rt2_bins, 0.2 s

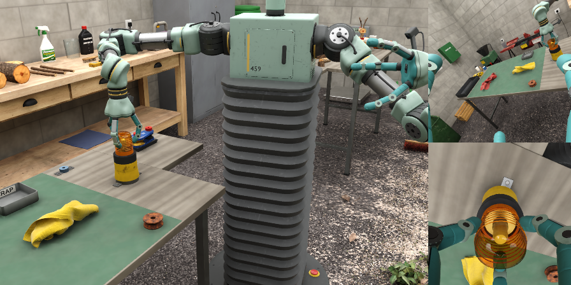R 358 -430 147, 0 0 -100, 39 92 0, 51, tips 0 -33 146, 30 17 146, -29 17 146. L 459 302 441, 28 -96 -7, -96 -28 -6, 142, tips 0 82 147, 71 -41 147, -71 -41 147. Base. Camera 1475 283 661, -87 -31 -38, -32 95 -2

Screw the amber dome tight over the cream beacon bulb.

0 128 128 128 127 127 103 189 128 128 128 128 128 128 128 128 128 128 128 128 128 128 128 0 128 128 128 128 128 128 128 128 128 128 128 128
